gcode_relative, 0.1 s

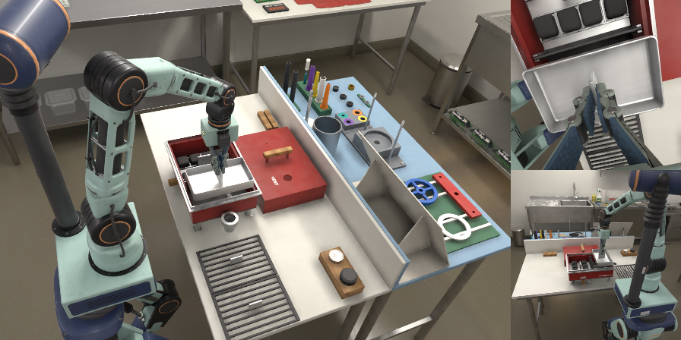R 369 180 1007, 0 1 -100, 100 0 0, 5. Base. Camera 68 -723 1940, 30 65 -70, 93 -37 6

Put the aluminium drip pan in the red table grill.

G91 G1 X-0.2 Y0.3 Z-3.5 A0.0 B0.0 C0.0 S0.0
